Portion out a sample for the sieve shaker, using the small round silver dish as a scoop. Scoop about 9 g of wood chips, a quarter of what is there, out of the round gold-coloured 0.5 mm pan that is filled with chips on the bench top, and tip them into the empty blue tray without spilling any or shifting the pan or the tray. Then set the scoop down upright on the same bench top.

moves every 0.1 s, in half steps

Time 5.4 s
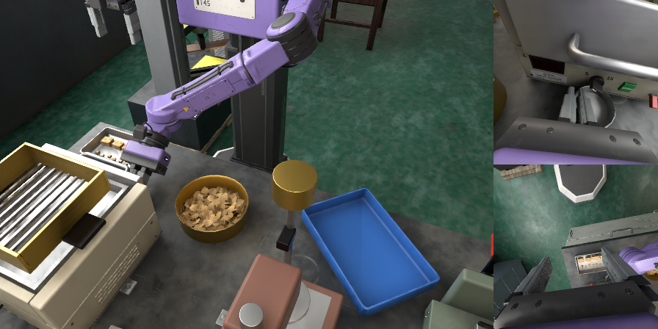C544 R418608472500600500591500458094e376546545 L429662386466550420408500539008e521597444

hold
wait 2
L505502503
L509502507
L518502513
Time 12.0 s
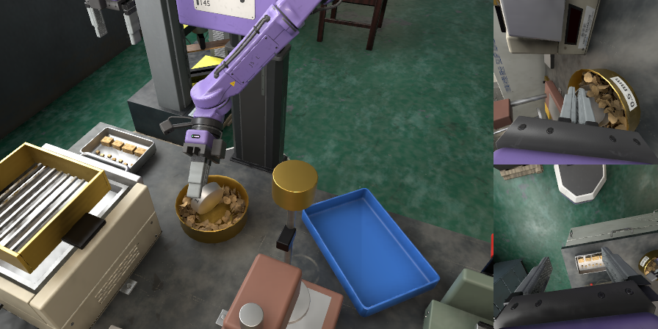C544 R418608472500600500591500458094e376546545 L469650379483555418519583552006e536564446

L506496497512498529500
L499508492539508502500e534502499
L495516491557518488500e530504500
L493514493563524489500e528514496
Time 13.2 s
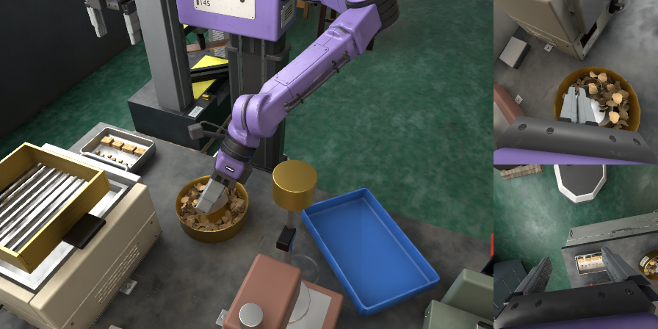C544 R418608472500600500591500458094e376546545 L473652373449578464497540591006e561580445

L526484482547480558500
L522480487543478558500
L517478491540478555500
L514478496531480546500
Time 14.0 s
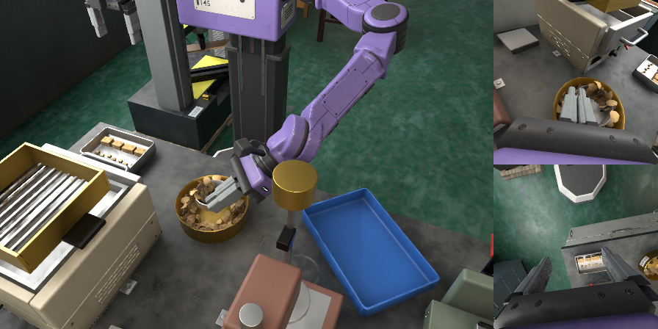C544 R418608472500600500591500458094e376546545 L477647371422558477470499596006e570594447

hold
hold
hold
hold
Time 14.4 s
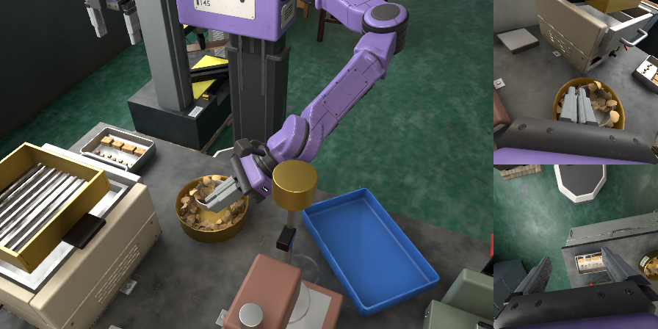C544 R418608472500600500591500458094e376546545 L477647371422558477470499596006e571595447

hold
hold
hold
hold
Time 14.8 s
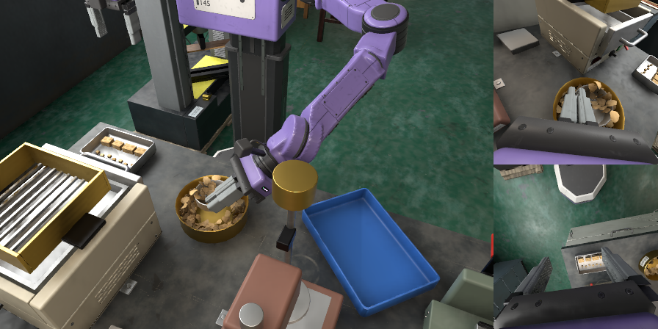C544 R418608472500600500591500458094e376546545 L477647371422558477470499596006e571595447

hold
hold
L508500499500498500500
L520500497502496502500
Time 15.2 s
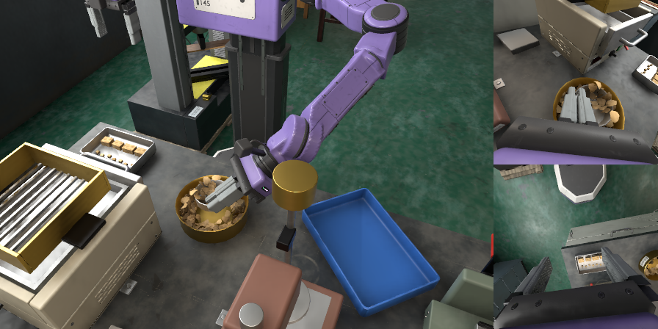C544 R418608472500600500591500458094e376546545 L478647370422558476470499595006e571594447

L539498490502490502500
L560494485500486502500
L584492479500482500500
L601490475500480498500
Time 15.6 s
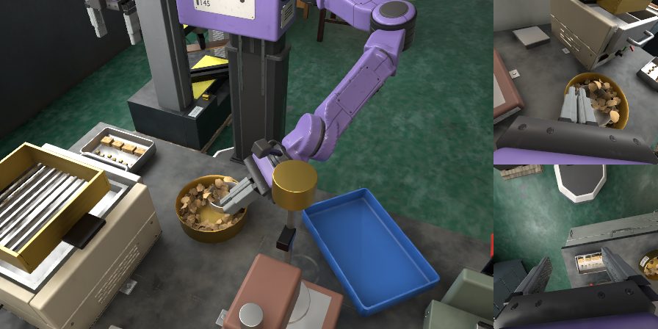C544 R418608472500600500591500458094e376546545 L487647368424557471463498593006e575594450

L617490471499478496500
L627492467497478492500
L638494463496480488500
L646496460494482487500
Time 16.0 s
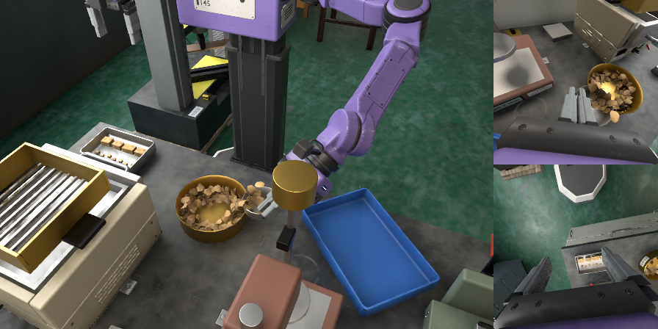C544 R418608472500600500591500458094e376546545 L504645364429559463454500589006e584593455

L654496459494482485500
L656498459495482482500
L656498459495482482500
L656496459495484482500
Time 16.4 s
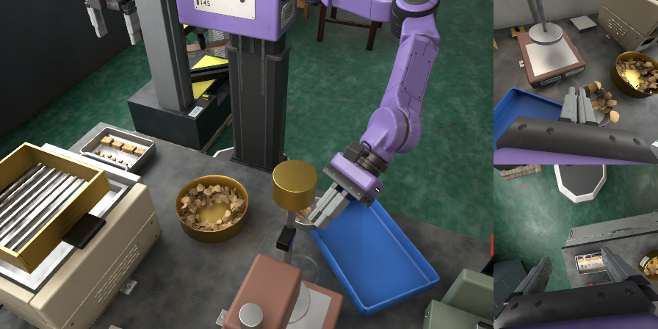C544 R418608472500600500591500458094e376546545 L527645357438564455446507584006e589592459

L654498459495484481500
L650496460495484479500
L634494464494488471500
L613490469492492463500
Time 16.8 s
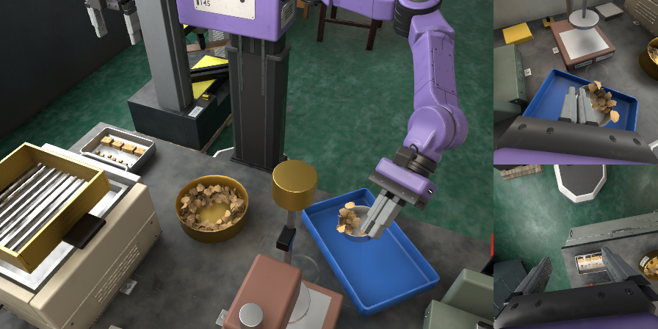C544 R418608472500600500591500458094e376546545 L551645350449568448441516579006e591591461

L577486476488498447500
L548484483486504433500
L519484491482510422500
L501482496479514414500
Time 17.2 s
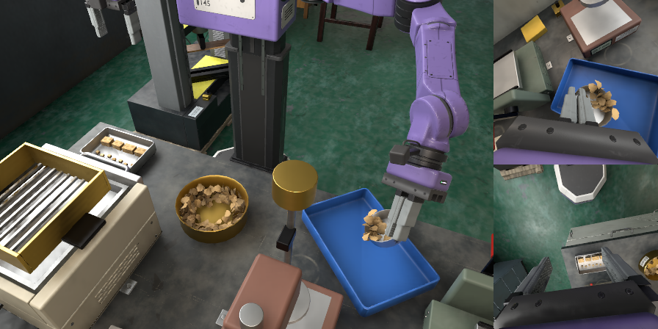C544 R418608472500600500591500458094e376546545 L561643347471577444450538578006e591588460

L491486497477516410500
L486488498475518411500
L482492499473518411500
L478496501471518411500
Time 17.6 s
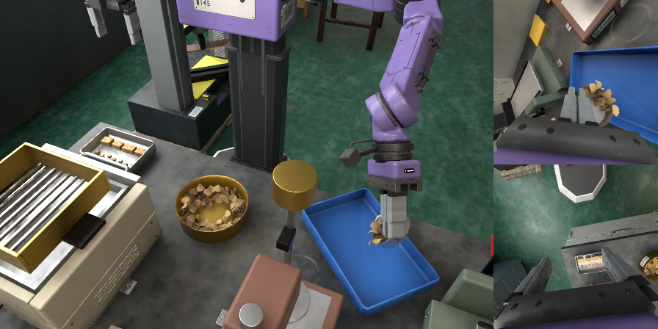C544 R418608472500600500591500458094e376546545 L560641347506574434486567573006e589584460

L474500504471520413500
L470502504471522413500
L467504507473522415500
L465502509476520417500
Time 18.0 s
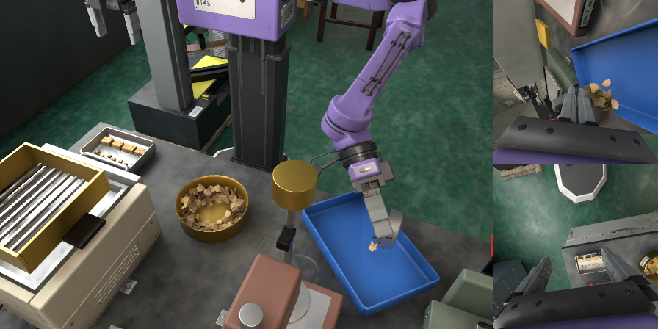C544 R418608472500600500591500458094e376546545 L557642348526558423522574563006e585582457

L467500511480516420500
L469494511486510421500
L475484508494500422500
L479476505503490423500
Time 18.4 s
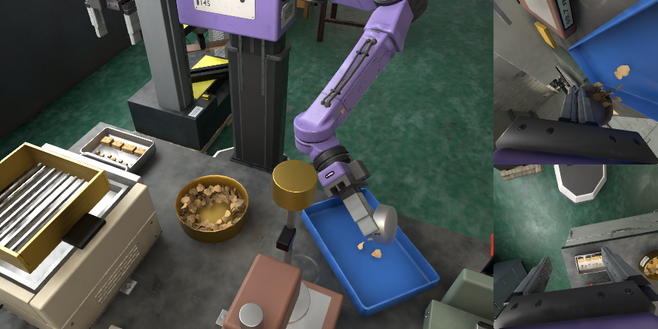C544 R418608472500600500591500458094e376546545 L551641349543534416559560555006e576579451

L486468502509478424500e386482454
L488464502513470427500
L492466503512466433500
L495470505512466442500
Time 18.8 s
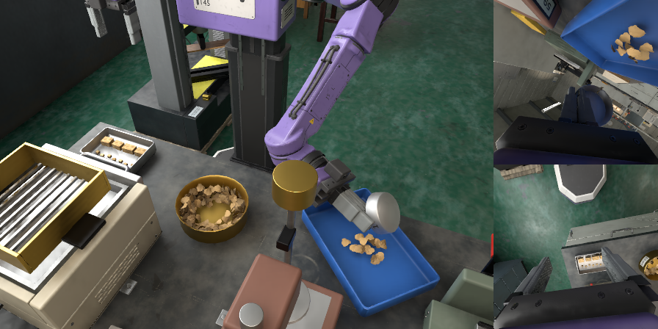C544 R418608472500600500591500458094e376546545 L550636349564517425568531566006e558576445

L496476503508472456500
L498482502505480469500
L498490502
L500494502501494492500
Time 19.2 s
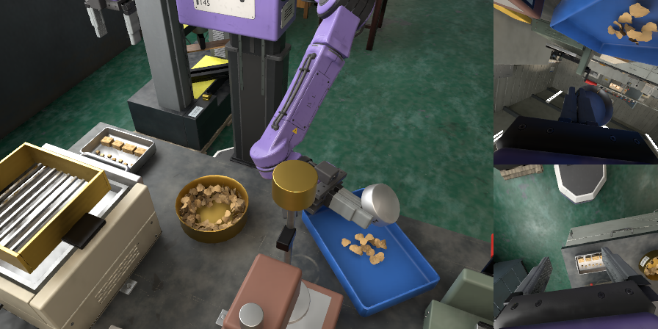C544 R417608472500600500591500458094e376546545 L549633350574508433565518574006e546578442

hold
hold
hold
hold
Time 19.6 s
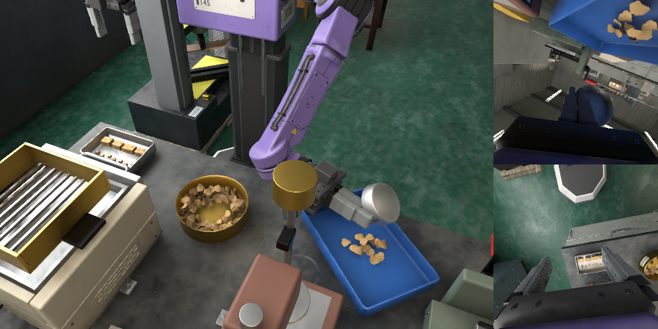C544 R418608472500600500591500458094e376546545 L550633350575507434564518574006e546579442

hold
L498496500496500511500
L496494501491500522500
L494490501492508540500
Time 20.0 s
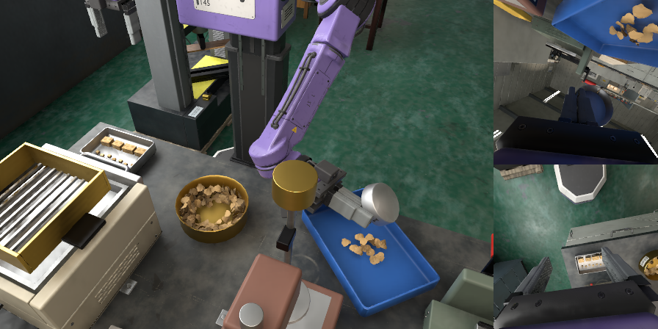C544 R418608472500600500591500458094e376546545 L549633350574510434563523574006e546578442

L494488503492518554500
L496486503494528570500
L497484505494530582500
L499484504499526591500
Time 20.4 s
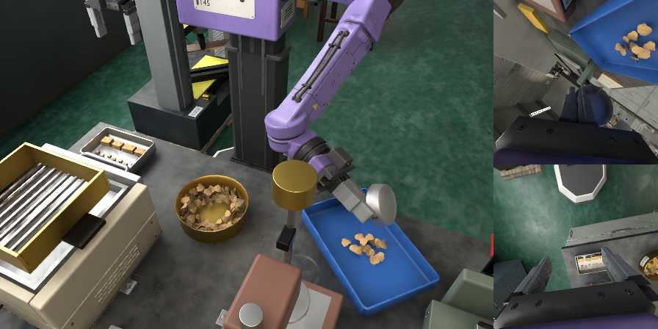C544 R418608472500600500591500458094e376546545 L549631350558532425559547565006e562573446

L496484503508518594500
L492488501517512588500
L480494503526508577500
L455500509525508559500e533516517
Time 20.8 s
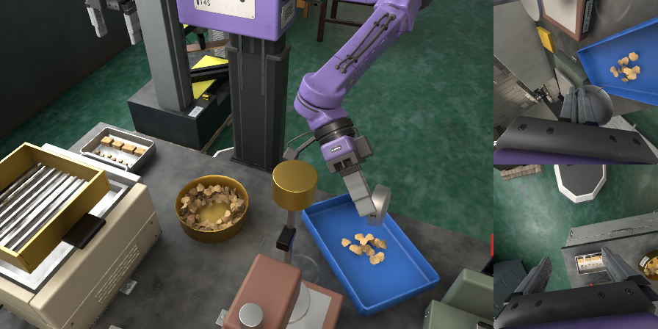C544 R418608472500600500591500458094e376546545 L548630351535557425540563566006e580575454

L427504515522508541500
L396508521513512518500
L373512527506514501500
L357514533501516490500
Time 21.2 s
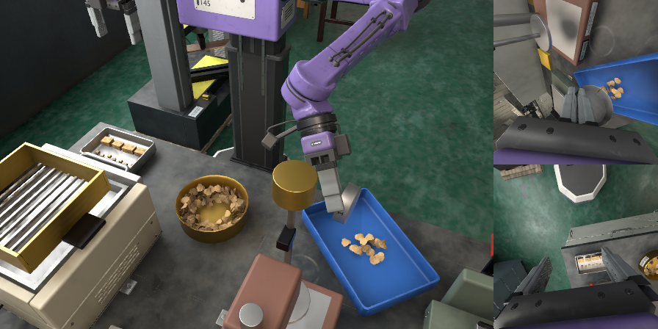C544 R418608472500600500591500458094e376546545 L532631354520568429535562570006e578575453

L350514536496516486500
L348516537496516484500
L350518536494516485500e404490466
L355520534494514485500e398496469
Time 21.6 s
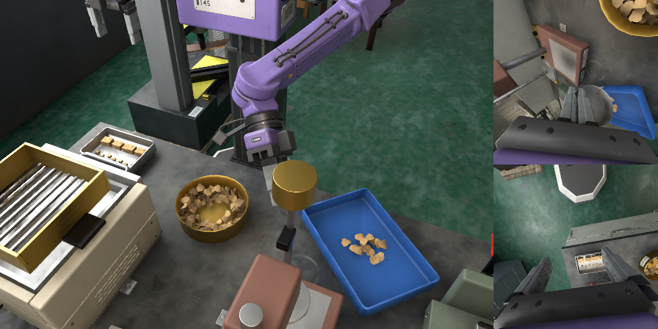C544 R418608472500600500591500458094e376546545 L509633360520564426545561565006e564571448

L361522533494514487500
L369524532494514487500
L377526530494514487500
L391524528494512489500
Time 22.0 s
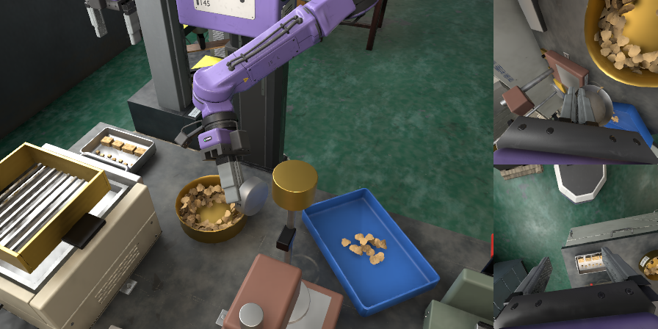C544 R418608472500600500591500458094e376546545 L489637365519560423554559560006e549572444

L407524524497510490500
L430518518497508494500
L451514513497506496500
L473508508
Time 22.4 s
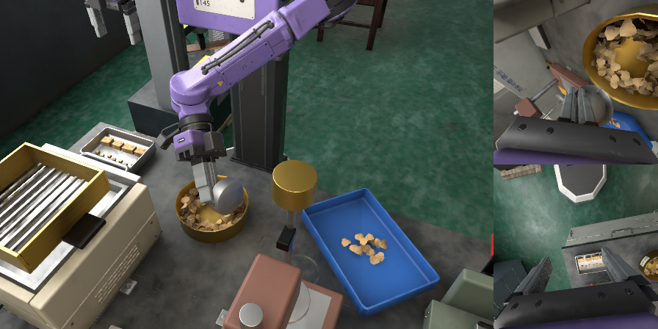C544 R417608472500600500591500458094e376546545 L478640368518558421559558556006e538573443

hold
hold
L498500500
hold
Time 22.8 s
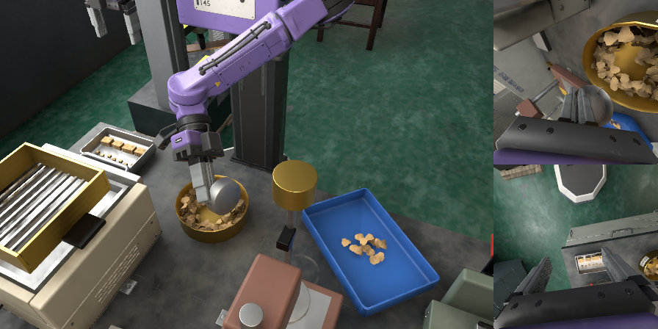C544 R418608472500600500591500458094e376546545 L477640368518558421559558556006e536573443

hold
L496504503497506496500
L492512503495514493500
L487526506490528489500
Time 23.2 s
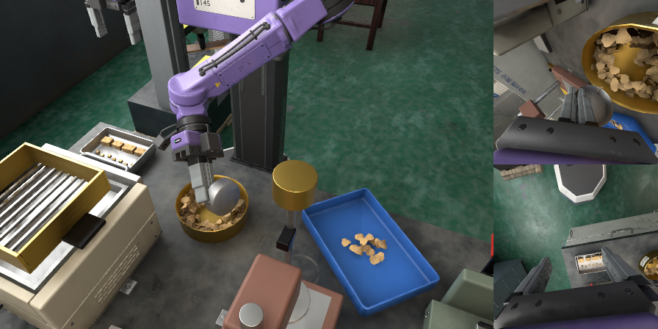C544 R418608472500600500591500458094e376546545 L476641368516556419562558553006e536574443

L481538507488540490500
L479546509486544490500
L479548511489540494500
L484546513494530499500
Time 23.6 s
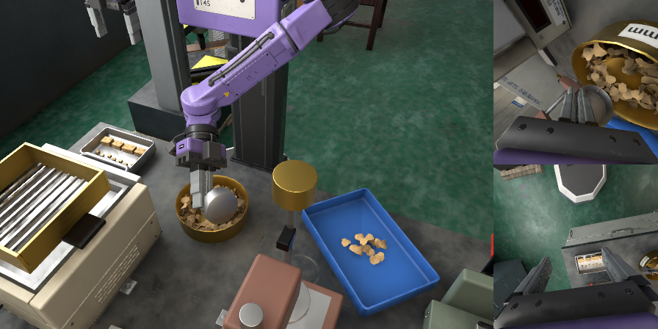C544 R418608472500600500591500458094e376546545 L473648369501551414574557534006e539576443

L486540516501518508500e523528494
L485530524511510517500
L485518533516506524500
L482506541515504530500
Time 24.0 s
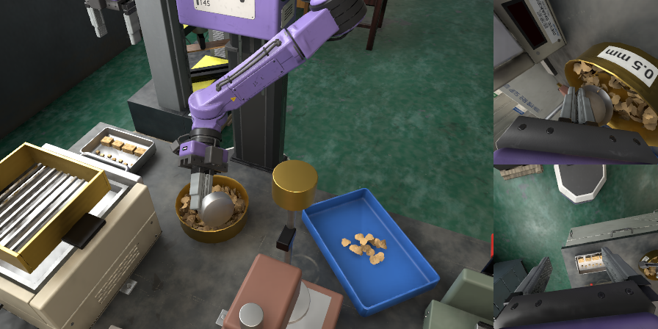C544 R418608472500600500591500458094e376546545 L471653373491554416572562532000e543579442

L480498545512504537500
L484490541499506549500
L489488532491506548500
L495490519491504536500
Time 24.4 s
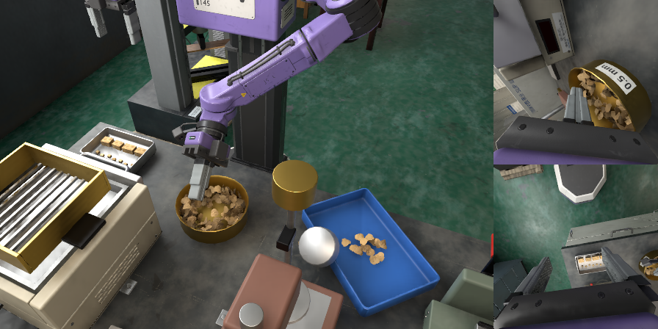C544 R417608472500600500591500458094e376546545 L468652379478552417559575532000e551581442

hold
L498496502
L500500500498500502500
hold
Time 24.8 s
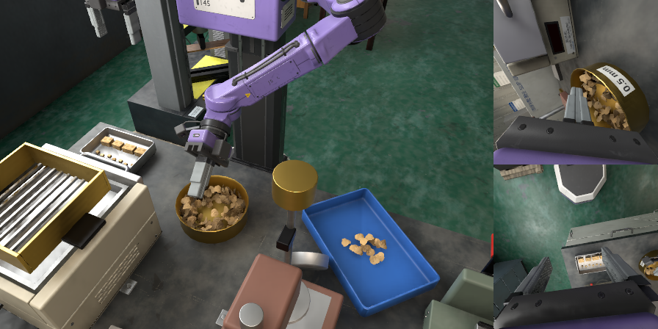C544 R417608472500600500591500458094e376546545 L468651380473548416552580529000e554583443

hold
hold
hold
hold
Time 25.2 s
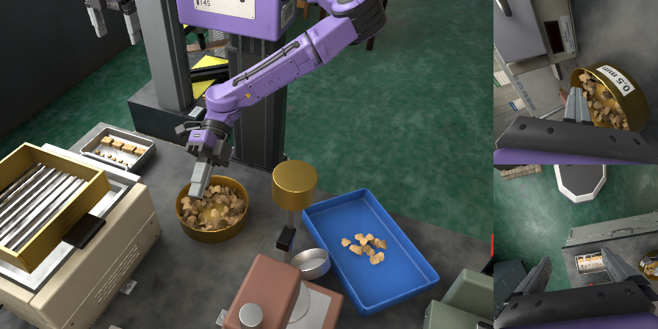C544 R418608472500600500591500458094e376546545 L468651380473548416552580529000e554583443

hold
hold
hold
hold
